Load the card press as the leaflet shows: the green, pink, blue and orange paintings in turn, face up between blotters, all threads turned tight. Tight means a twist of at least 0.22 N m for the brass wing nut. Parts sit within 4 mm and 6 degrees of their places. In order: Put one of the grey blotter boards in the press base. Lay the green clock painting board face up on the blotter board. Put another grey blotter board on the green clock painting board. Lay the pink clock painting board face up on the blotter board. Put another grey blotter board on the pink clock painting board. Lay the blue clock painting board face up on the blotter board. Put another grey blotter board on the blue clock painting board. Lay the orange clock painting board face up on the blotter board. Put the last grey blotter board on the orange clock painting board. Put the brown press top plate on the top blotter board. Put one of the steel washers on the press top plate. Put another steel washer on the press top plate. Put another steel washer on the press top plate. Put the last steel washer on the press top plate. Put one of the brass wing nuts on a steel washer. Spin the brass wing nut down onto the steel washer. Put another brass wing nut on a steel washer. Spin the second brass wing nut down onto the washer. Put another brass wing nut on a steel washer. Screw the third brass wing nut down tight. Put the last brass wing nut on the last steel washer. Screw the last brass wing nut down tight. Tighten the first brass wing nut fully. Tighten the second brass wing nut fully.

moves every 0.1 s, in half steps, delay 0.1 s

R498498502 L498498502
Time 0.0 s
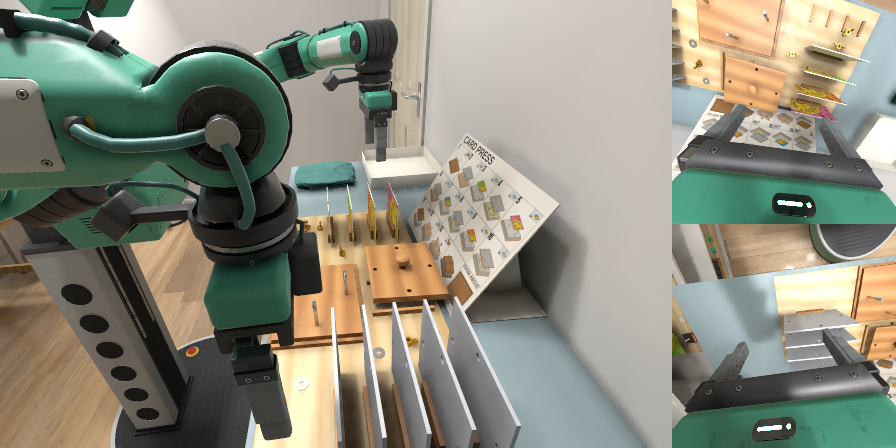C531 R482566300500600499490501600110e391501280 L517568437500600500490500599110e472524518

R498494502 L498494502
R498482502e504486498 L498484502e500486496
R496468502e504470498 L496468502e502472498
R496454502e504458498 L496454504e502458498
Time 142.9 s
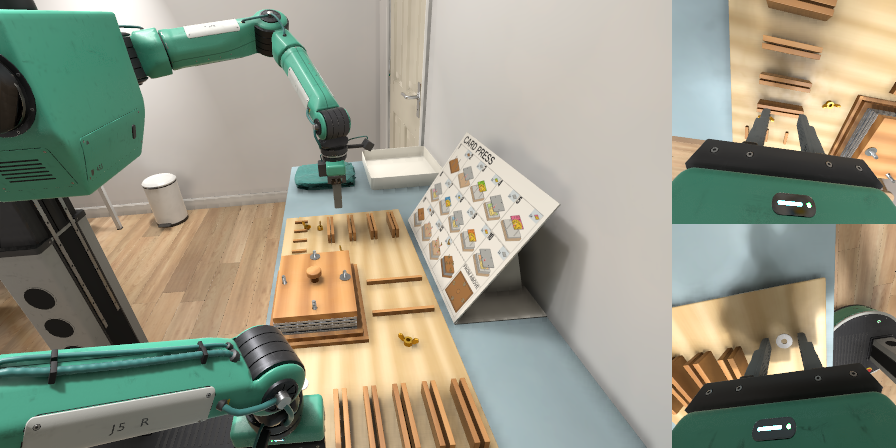C531 R473638310500600500400500497024e402537272 L494613465500600500504500400041e452509533

hold
hold
R498496502
R498490502
R497470508
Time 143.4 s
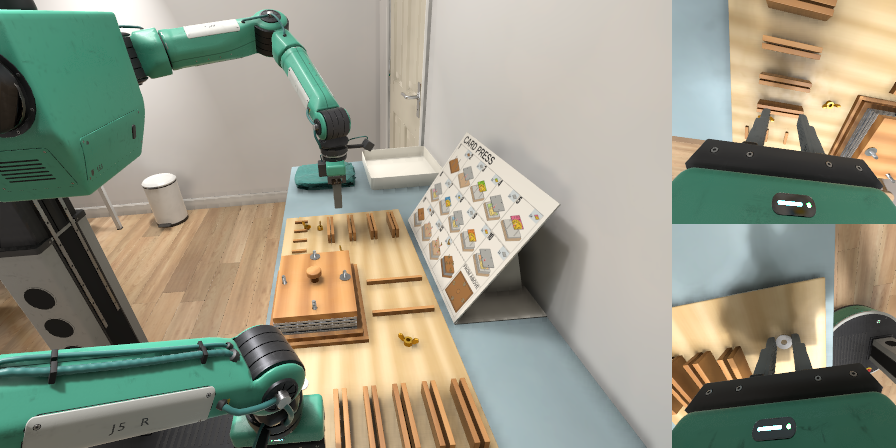C531 R473637311500600500400500497023e402537272 L494613465500600500504500400041e452509533

R494452522
R492440545e506482499
R491438569
R489442591
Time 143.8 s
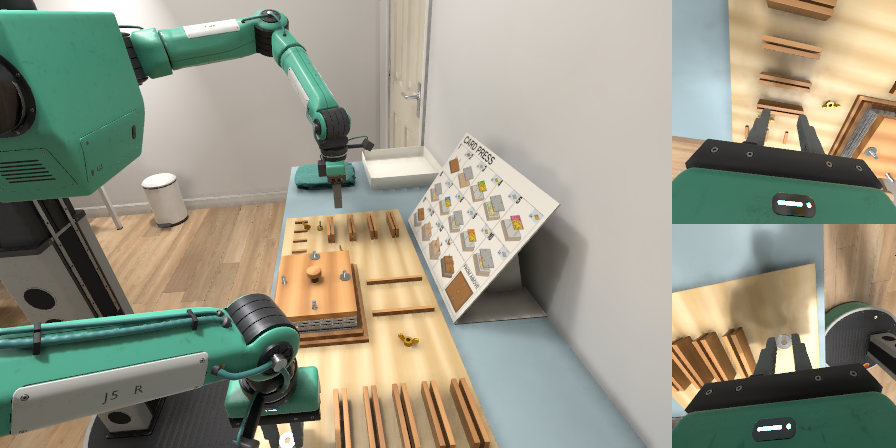C531 R472628317501600500400501497023e401534271 L493613465500600500504500400041e452509533

R488450605
R485452613
R485452615
R485456617e563514534
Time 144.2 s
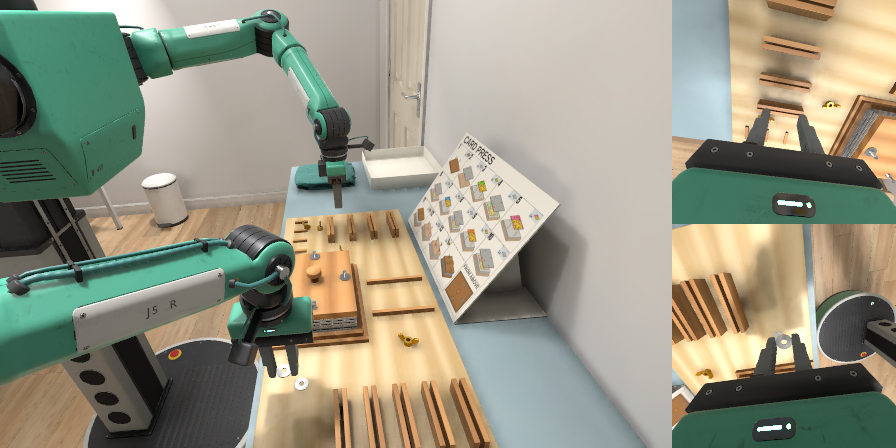C531 R470617339501600500400501497023e407535274 L494613465500600500504500400041e452509533

R483464617
R485472617
R484482621
R484492623
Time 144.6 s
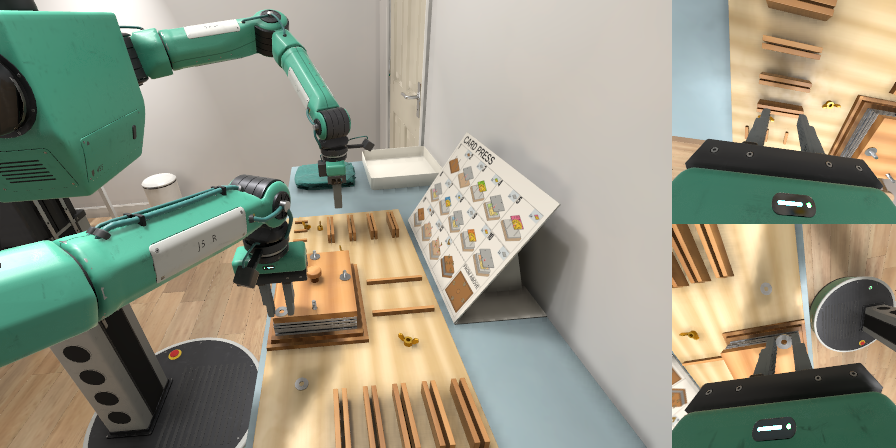C531 R467611363501600500400501497023e421539282 L494613465500600500504500400041e452509533

R483498619e577532578
R484502605e567526575
R488500587
R490500559
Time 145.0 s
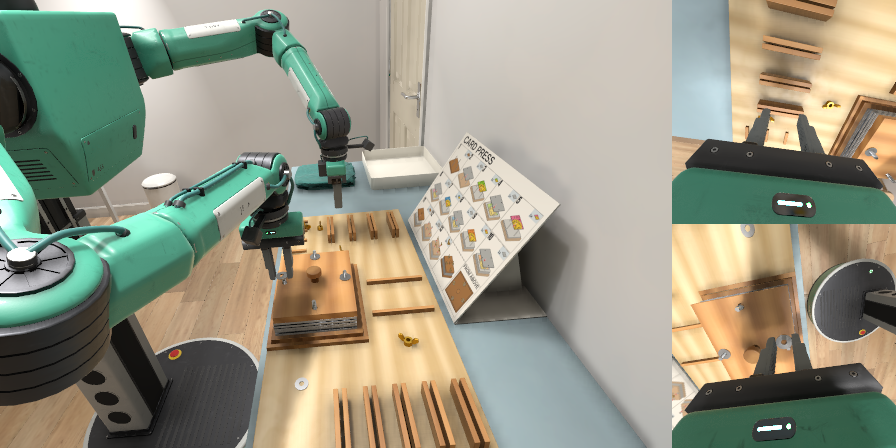C531 R465611387500600500400500497023e436545297 L494613465500600500504500400041e452509533

R493500533
R497500512
hold
R498498500
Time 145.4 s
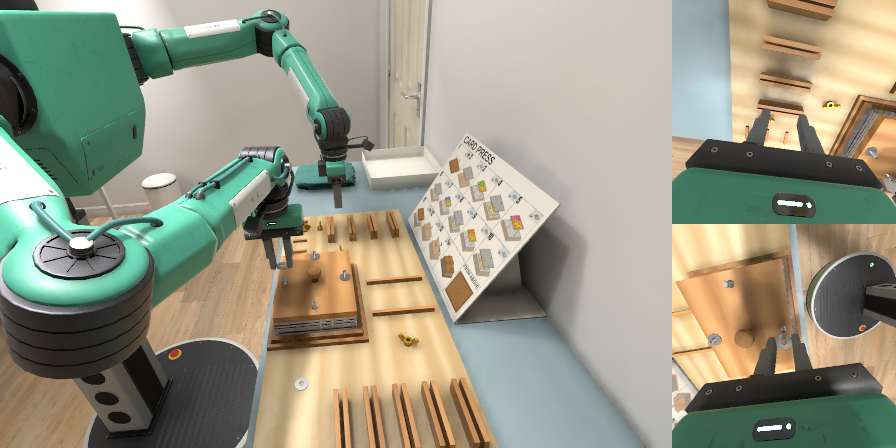C531 R464611393500600500400500497023e441548304 L494613465500600500504500400041e452509533

hold
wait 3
R498500498
hold
hold
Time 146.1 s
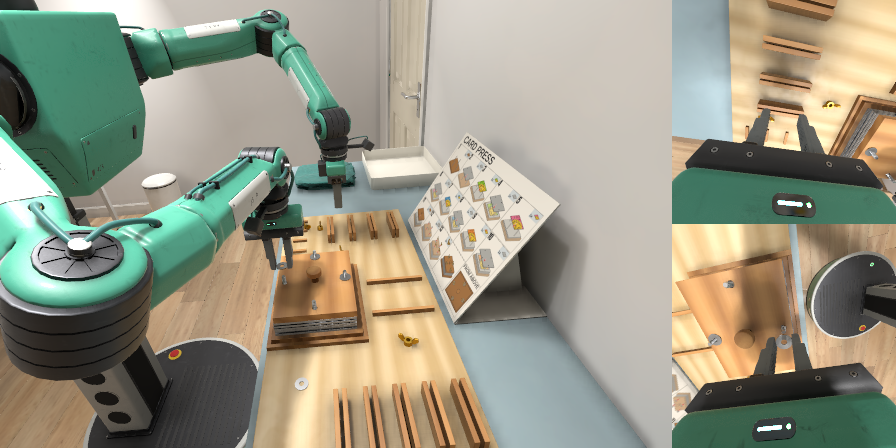C531 R464611393500600500400500497023e441548304 L494613465500600500504500400041e452509533

hold
R498504498
R498512496
R499518494
R499520494
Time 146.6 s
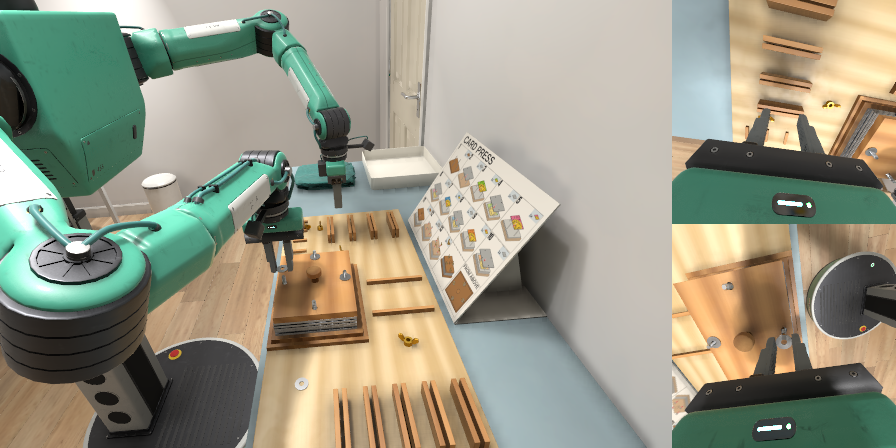C531 R464614392501600500400501497023e440549303 L494613465500600500504500400041e452509533

R498518498
R498512500
R498508500
R498506500
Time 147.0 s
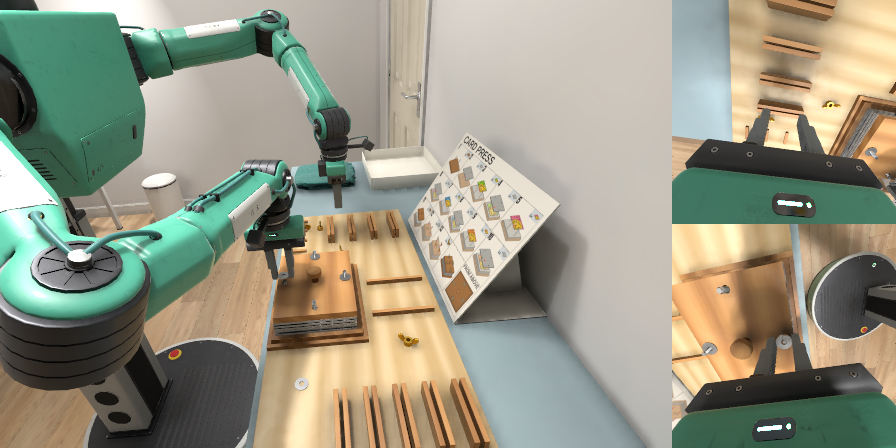C531 R464617392500600500400500497022e439550303 L494613465500600500504500400041e452509533

R498504500
R498504500
hold
hold
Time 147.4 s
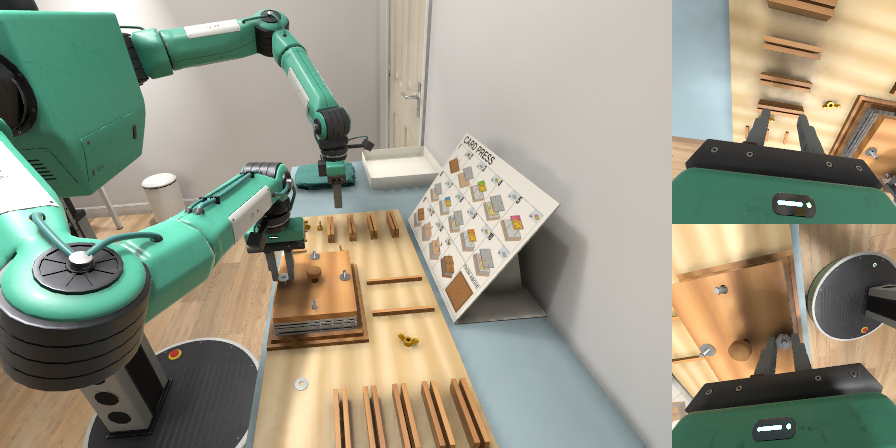C531 R464618392500600500400500497022e439550303 L494613465500600500504500400041e452509533

hold
R498500500 L497502492500512500492
R498504500 L498508482500526500500
R498508500 L499520466500546500500
R498512500 L501528452500568500500
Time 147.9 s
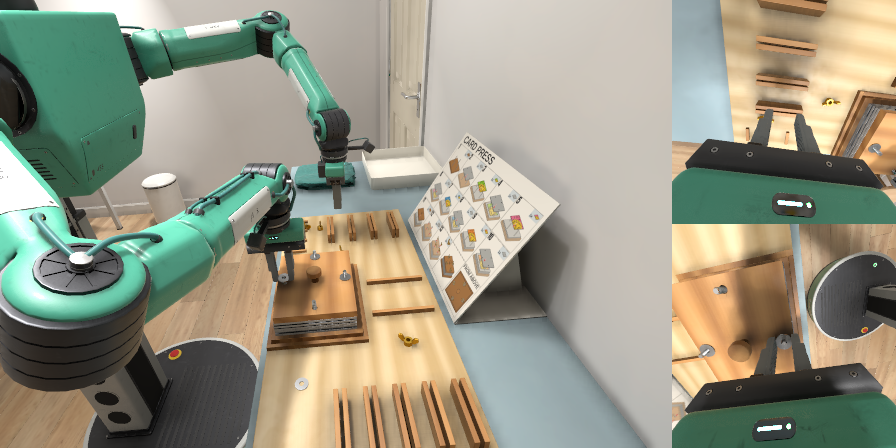C531 R464618392500600500400500497022e439551303 L494614463500600500495500400033e453510531

R498510500 L500536440500588500500e526532438
R498508500 L500540432500598498500
L501540428500600498500
R498500500500500500514 L498538434500596500500
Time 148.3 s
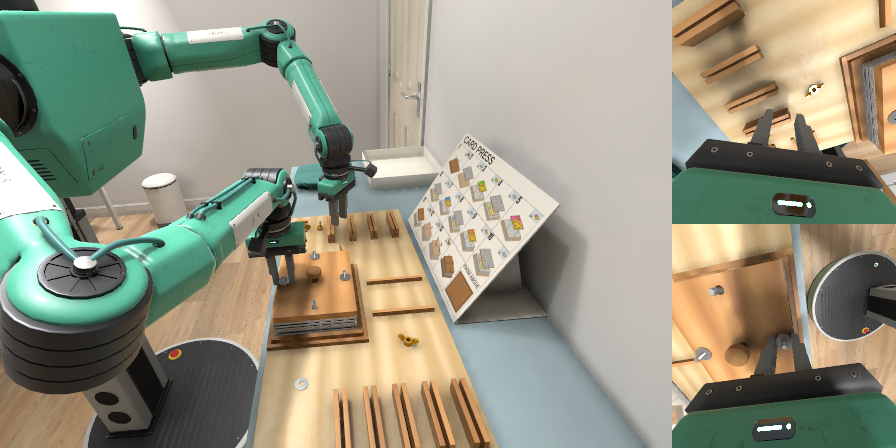C531 R464620392500600500400500497022e439552304 L494621451500600501440500420033e457516520

L499530448500578500500
L500522462498556500500
R498496502 L498512480498532500500
R498492502500500500504 L497504492500514498500
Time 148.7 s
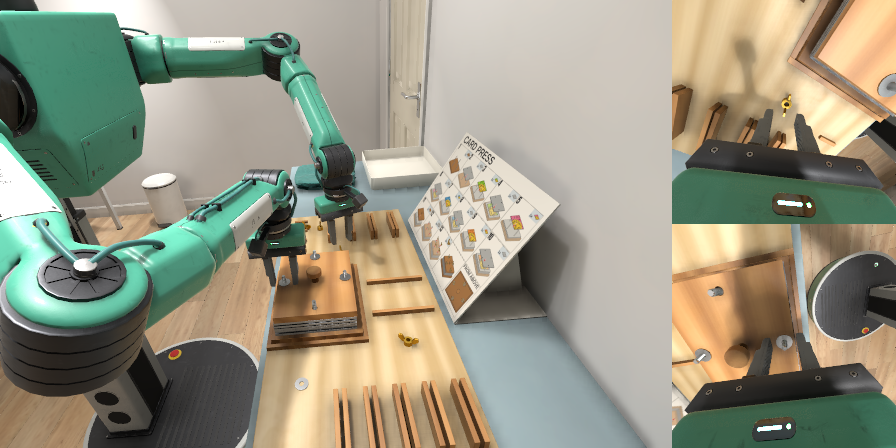C531 R464621391500600500400500497036e439552304 L494629440500600501406500465033e460523510

R498480498 L498498500500504498500
R501466492
R505458472 L500498502
R509458449498500500500
